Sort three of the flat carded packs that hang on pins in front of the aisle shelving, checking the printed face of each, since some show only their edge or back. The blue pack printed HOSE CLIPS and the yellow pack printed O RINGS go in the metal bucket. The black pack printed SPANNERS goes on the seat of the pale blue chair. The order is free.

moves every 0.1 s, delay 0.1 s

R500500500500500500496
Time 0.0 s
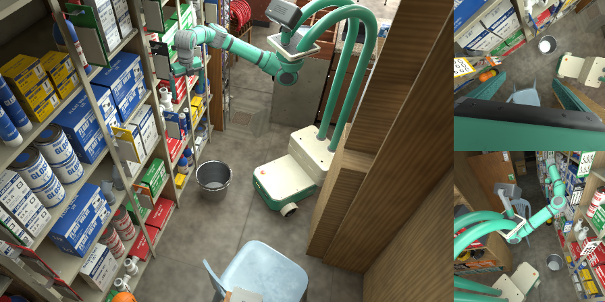C549 R455743560495600504587502550128e487714639

R497503498500498502500
R492508495499495505491
R487513492499492508500
R483517489499490511490
R481519487500489512500
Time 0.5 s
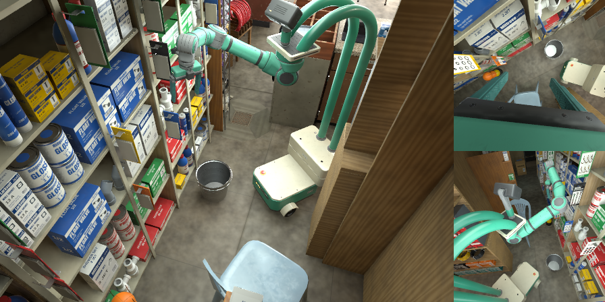C549 R451747557485599503581511558105e486716640

R480518487501488512489e497506502
R481516486502488512500
R482513487502488512490
R483512487503487511500
R483511487504488511489
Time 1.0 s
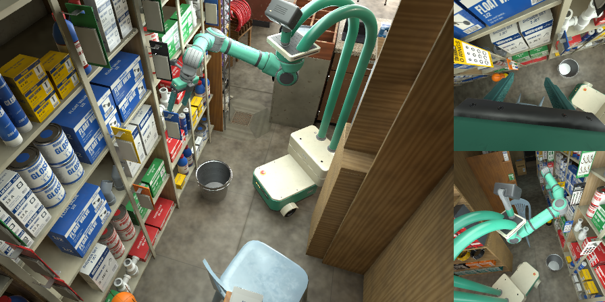C549 R441756550465594500564524573084e484720640

R484509486505488512500
R485507486505488512489e500498496
R485505485505488511500
R486503484506489511490
R487502484507489511500
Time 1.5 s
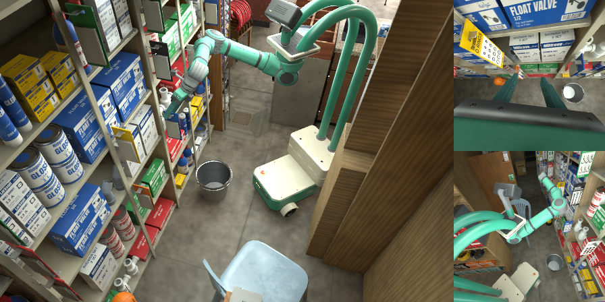C549 R431761542444583498537526589052e484721638

R487501483507489511497
R487500484507489511500
R489498482507489511500e496509489
R490497482508489511500e495511489
R490496482508490511500
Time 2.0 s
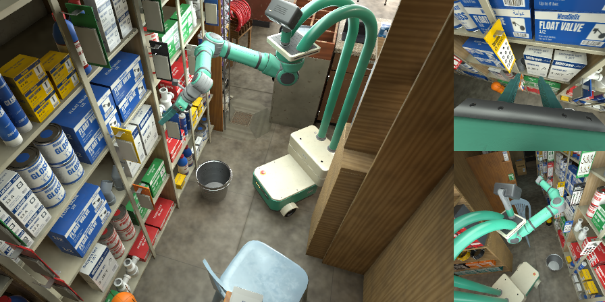C549 R425761534430572497514519597049e483722632

R491494482508490511500e499501489
R491493483508490511500e497508490
R493493485507492509500e497509491
R495495489506494507500
R497497493504496505500
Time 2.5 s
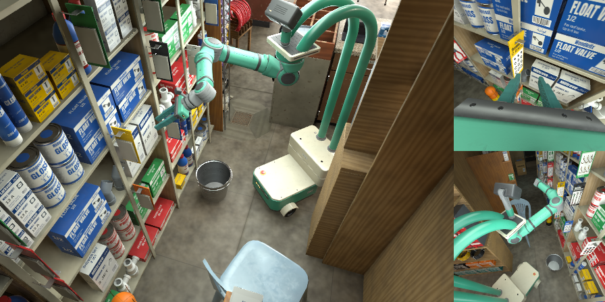C549 R420758524418557493493503600049e481725626

R499499496
hold
hold
R499499500
R493495493500504500500
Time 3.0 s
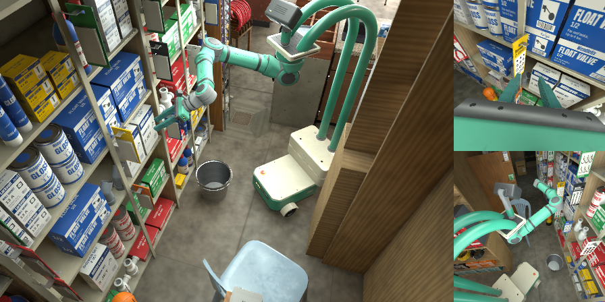C549 R419757522417555492490500600049e482725624

R485491484500509500500
R479487474500513500500
R475484471500515500500
R475487472500515501500
R474491478500513501500
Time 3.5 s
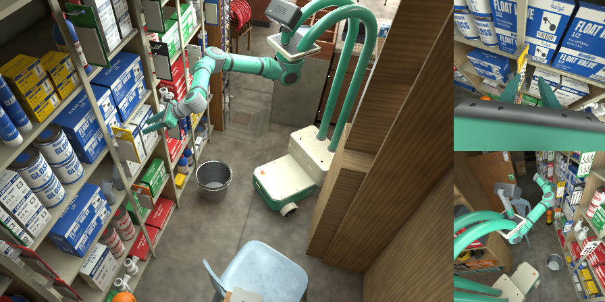C549 R408751511417555510511500599049e485725602

R474495483500511501503
R473499489500508501500
R474505494500505501500
R476509500500503502500
R483509501
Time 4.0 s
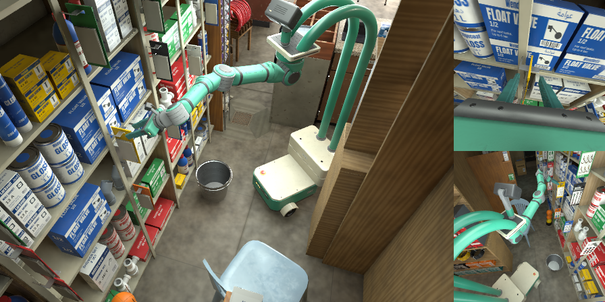C549 R394751504420555523528500596052e496730572

R491504501500500501500
hold
hold
R500500500500500500460
R500500500500500500460
